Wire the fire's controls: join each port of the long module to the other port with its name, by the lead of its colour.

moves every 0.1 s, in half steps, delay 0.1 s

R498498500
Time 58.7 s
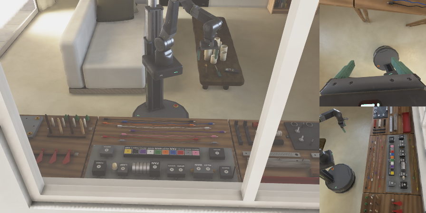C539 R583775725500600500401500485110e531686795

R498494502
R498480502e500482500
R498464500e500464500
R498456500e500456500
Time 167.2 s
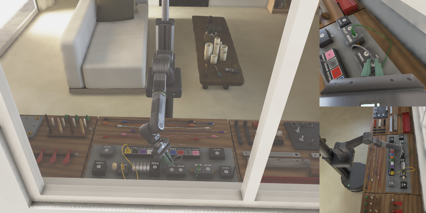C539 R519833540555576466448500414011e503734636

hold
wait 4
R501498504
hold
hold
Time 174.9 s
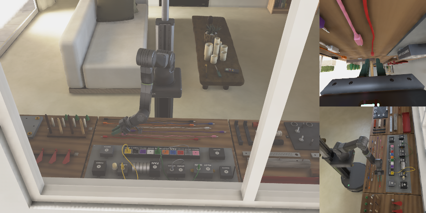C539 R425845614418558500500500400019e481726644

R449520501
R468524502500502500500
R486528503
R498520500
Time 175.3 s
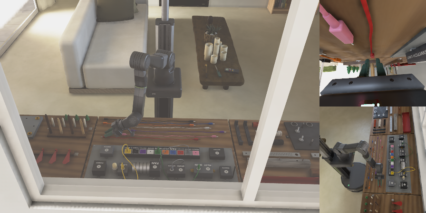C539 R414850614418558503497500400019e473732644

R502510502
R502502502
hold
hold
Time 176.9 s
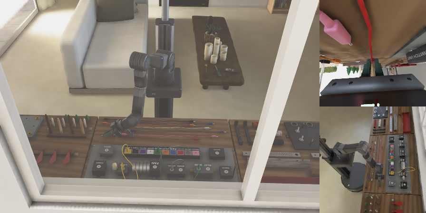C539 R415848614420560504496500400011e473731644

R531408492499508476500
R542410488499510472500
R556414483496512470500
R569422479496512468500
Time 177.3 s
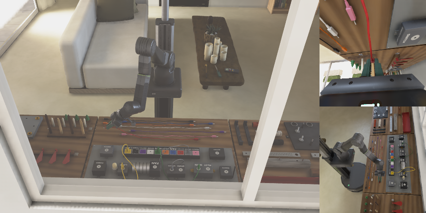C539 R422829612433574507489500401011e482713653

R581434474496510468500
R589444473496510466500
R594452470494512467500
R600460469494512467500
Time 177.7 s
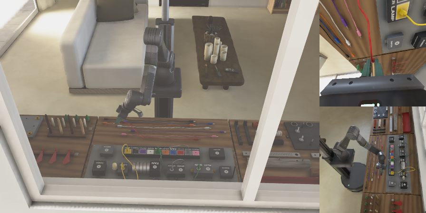C539 R440815606454588508482500402011e493701661

R604470468494512467500
R606476468491512465500
R605482466491512465500
R607486465491512465500
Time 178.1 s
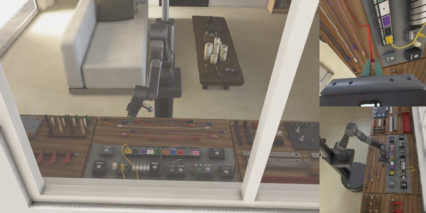C539 R463808598479598505473499404011e500697665

R609492465490512467500
R607496465488512468500
R608500467487512466500
R608504467487512466500
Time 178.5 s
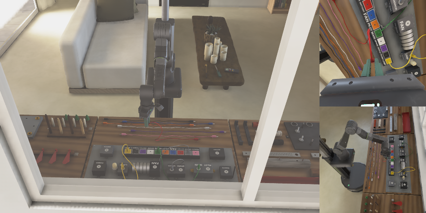C539 R487807590503600498465499406011e505696665

R607512465488512468500
R605520466488512468500
R602530466486512468500
R596540470484512468500
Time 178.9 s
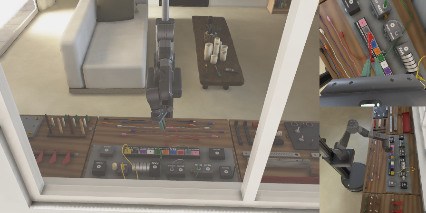C539 R510810582527595487458500409011e509697663

R587554473484512470500
R573566478487512472500
R556580483487510476500
R537584489491508483500
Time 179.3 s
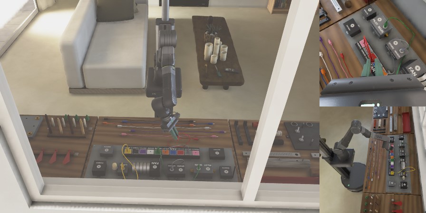C539 R529822576545585474450500413011e513703657

R520570496496504491500
R509548502
R501522504
R498506502
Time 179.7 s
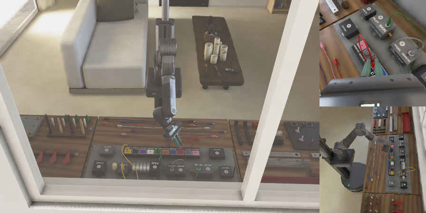C539 R533835575550582470448500414011e513712649

hold
hold
R500508502
R501518504
R501524504
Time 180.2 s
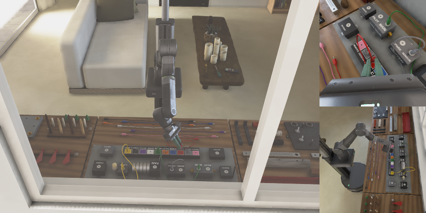C539 R533836575549582471448500414011e513713649

R498522502
R498518502
R500516502
R500514502
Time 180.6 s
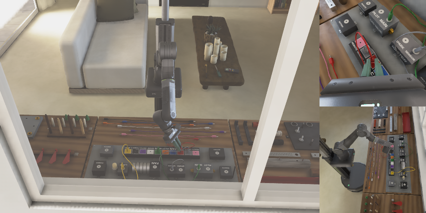C539 R533841575549582470448500414011e513716646

R500514502
R501514504
hold
hold
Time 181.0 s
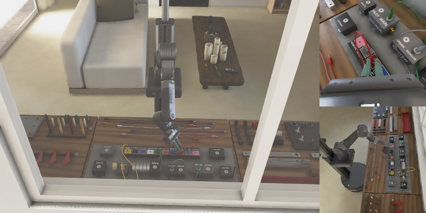C539 R533842575550581470448500414011e512717645

R502520502
R504530501503500504500
R506536499
R508544499503500506500
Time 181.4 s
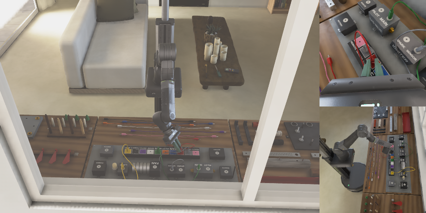C539 R533843575550581470448500414011e512718645

R508538499
hold
hold
R504518499503502504500
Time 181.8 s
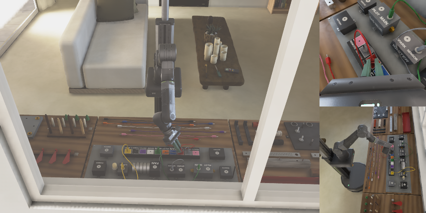C539 R533844575550581470448499414011e513719644

R500500502502502502500
R500496502
hold
R500496502
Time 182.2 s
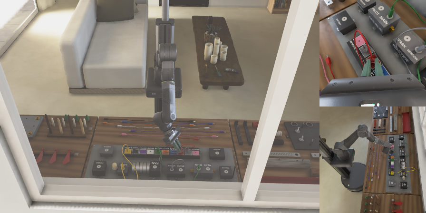C539 R533844575549582470448500415011e513718645

hold
R500496502500500498510
R500496502500500498508
hold
hold
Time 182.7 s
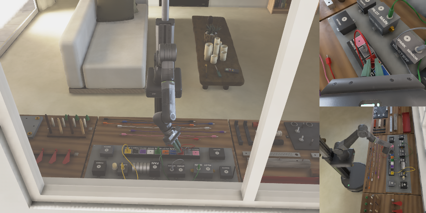C539 R533844575549582470448500415011e513717645

hold
hold
hold
hold
R493484507
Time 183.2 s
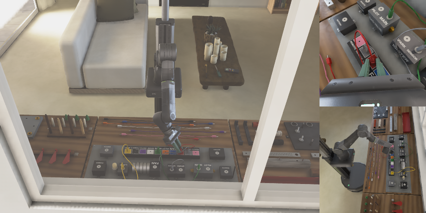C539 R533843575549582470448500415019e513717645

R484466511
R476442515500502502500
R473428517503506504500
R478432514505514507500
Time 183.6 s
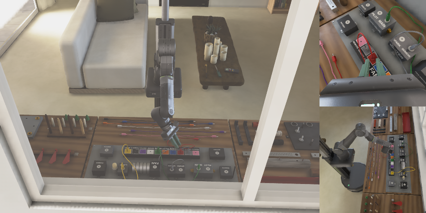C539 R529834577548582470447500415019e511712649

R488448510508522511500
R495460505511528514500
R497466505513532514500
R498468502513532514500
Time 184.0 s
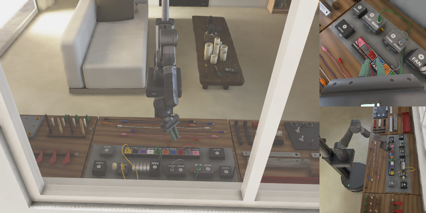C539 R526823579536588468433500426019e514702658

R498468502515532513500
R501468504515534513500
R501468504516534511500
R501470508516534509500
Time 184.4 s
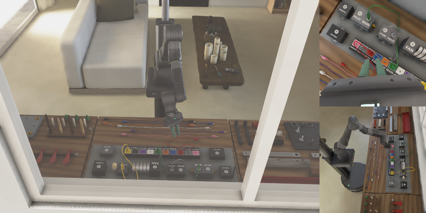C539 R526816579519594472417500445019e520698664

R504472509518534509500
R507472515518532507500
R510476519518532507500
R510482522520532506500
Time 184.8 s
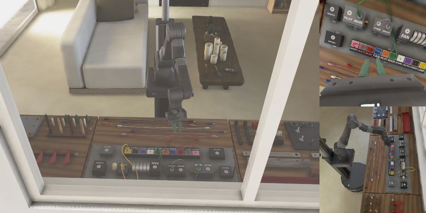C539 R527810582507598481405500467019e524696666

R513486524519534504500
R513492528519534503500
R514494530518532501500
R513498528520532500500
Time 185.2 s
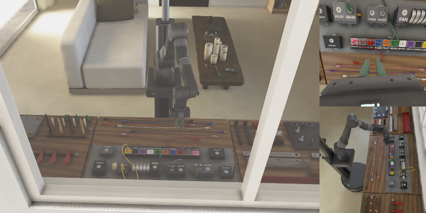C539 R530808587500600495400500492019e527696666

R515502528520532498500
R515504528520532496500
R514506530520532496500
R513506528520532496500
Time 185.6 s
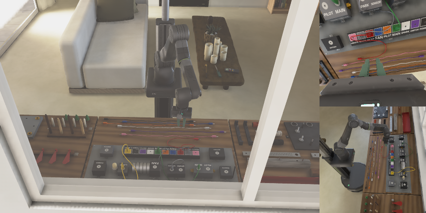C539 R534808593502600510402501517019e528698665

R513508528519532494500
R513510526519532492500
R513512526517532493500
R511514524517532491500
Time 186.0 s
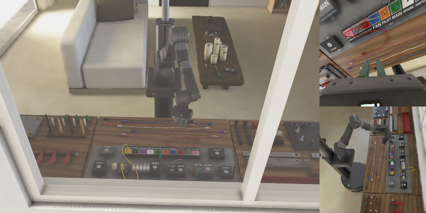C539 R537811598510597522409500541019e528701662

R511516524516532489500
R510520520516532489500
R510522520516532489500
R508522519516532487500
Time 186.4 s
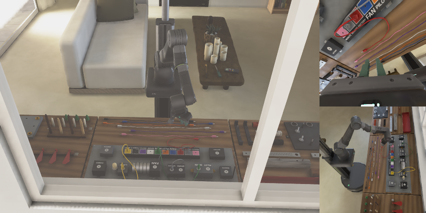C539 R539815603524592530422500562019e526703659

R508522519513532485500
R507524517512532486500
R507526515511534484500
R504526511511534484500
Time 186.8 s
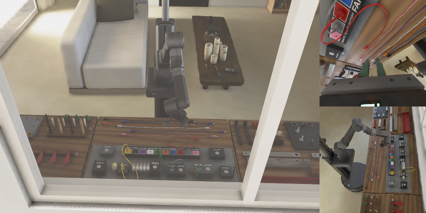C539 R541821606541585531439500580019e522705656

R504526511511532484500
R504528511509532482500
R504530509507532482500
R501528508504532481500
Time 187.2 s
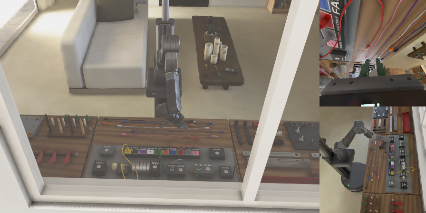C539 R542827609559577525461500592019e517708653

R501528508504532481500
R501530506504532481500
R503530504503532481500
R501532504503530481500
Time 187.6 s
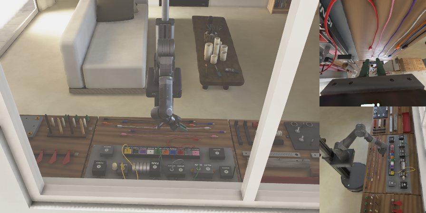C539 R543834609574566511485500599019e510712649

R501536504501528484500
R501534504500520490500
R501526504499512494500
R501514504
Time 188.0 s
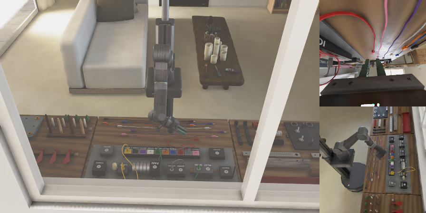C539 R543841610581558497503500600019e504718645

hold
hold
R516504501500502500500
R535510500500506498500
R549514501500508500500
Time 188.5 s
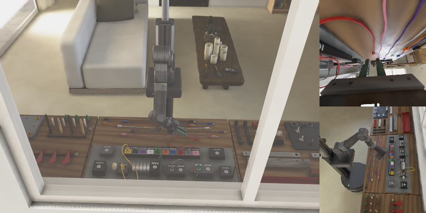C539 R544843610582558496505500600019e505720643

R555518502500510500500
R559520501500510500500
R553522500500508500500
R533524502500506500500
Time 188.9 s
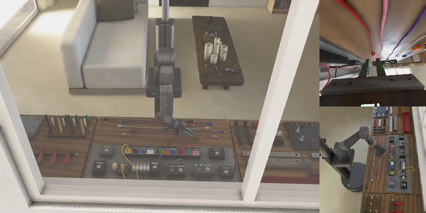C539 R556847610581557490512500599019e512723642

R513528502
R502520502
R500510502
R498504502
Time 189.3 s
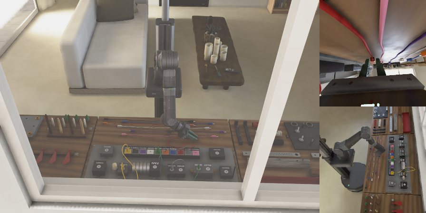C539 R561853610581557488515500599019e515727639

hold
hold
R498502502500500500481
hold
hold
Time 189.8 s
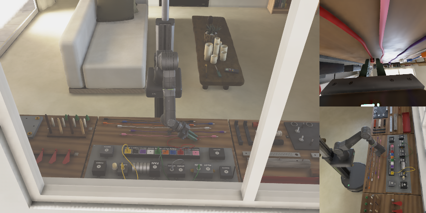C539 R561853610581557488515500599019e515728639

hold
hold
hold
R500488500501498504500
R500472500501496506500
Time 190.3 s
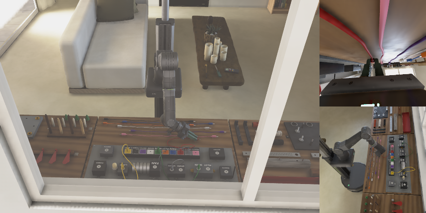C539 R561853610581557488515500599011e515728639

R502452502500492512500
R502440500502486520500
R502438498501480526500
R503440495501478528500
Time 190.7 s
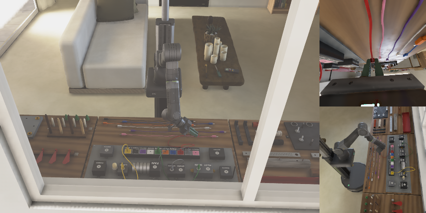C539 R561842609575566495506500600011e518717646

R505442495500478531500
R507444493498478531500
R508444490497478529500
R510444488495478529500
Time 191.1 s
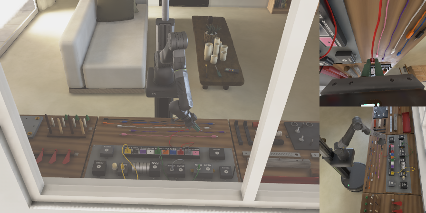C539 R562830608558581506489500599011e527706656

R510446488493476530500
R513448483493476530500
R516452479493478530500
R520456476491478530500
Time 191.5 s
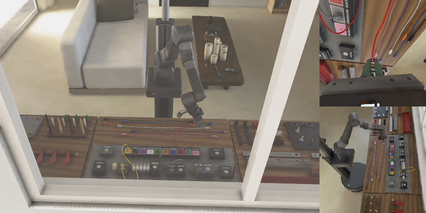C539 R565818604537592511472500596011e534700664

R521460472489478529500
R524464467487478527500
R528472464487478527500
R529478462487478527500
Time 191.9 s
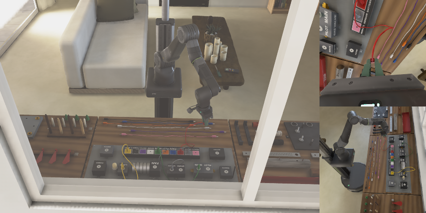C539 R570810597514599507456500590011e542700668

R531486458484478525500
R531492458482478524500
R531500458482476524500
R531506460480476524500
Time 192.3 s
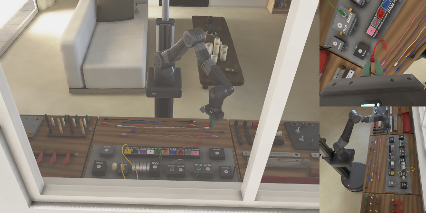C539 R578808587494600496441500581011e551705667

R527518462480478522500
R524526465478478523500
R521536470477478521500
R518542476477478521500
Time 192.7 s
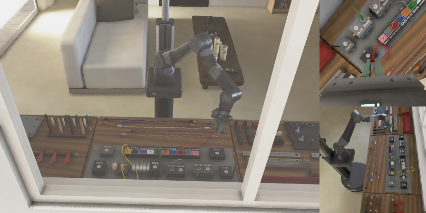C539 R584812578479595478428500569011e560713665

R513548481475478519500
R510554486475478517500
R507562493480480514500
R505566495485486509500
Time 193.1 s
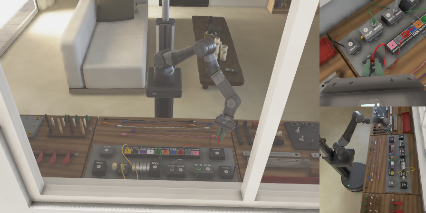C539 R587824574471586458418500557011e567719664

R502556498491492506500
R500540500494496503500
R498520500
hold
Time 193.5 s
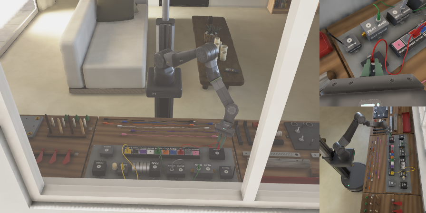C539 R588835573470582452415500552011e570726661

hold
hold
R498498502
hold
hold
R496496503
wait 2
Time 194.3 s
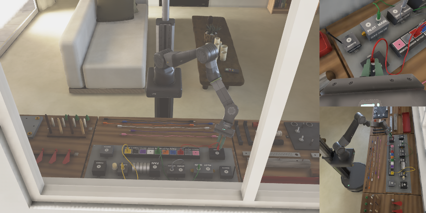C539 R588836573471582452415500552011e570727661

hold
R498512502
R498524502
R498526500
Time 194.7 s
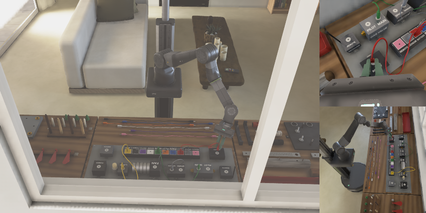C539 R588838574470582452415500552011e571728661

R498522500
R498518502
R498520502
R498512502
